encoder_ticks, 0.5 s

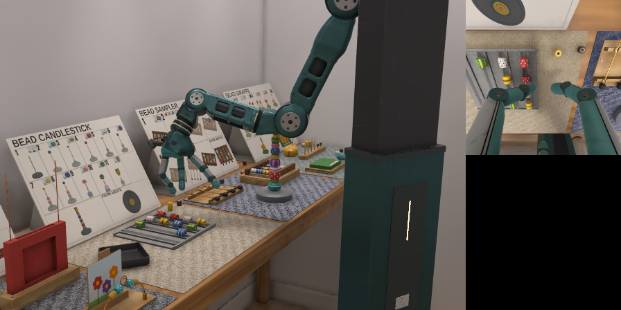R joints -47 16 89 27 -79 141, 333 349 88, -6 -4 -100, -2 -100 4, 92, tips 0 -24 153, 20 12 152, -100 58 134. Torso joints 769. Base. Camera -1124 1095 560, 83 -52 -23, -53 -85 1
1510,2235,3064,2351,1153,3647,92,0,-24,153,20,12,152,-100,58,134,769,0,0,2048

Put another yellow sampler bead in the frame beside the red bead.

1368,2277,2922,2298,1305,3736,92,0,-24,152,21,12,152,-100,58,133,769,0,0,2048
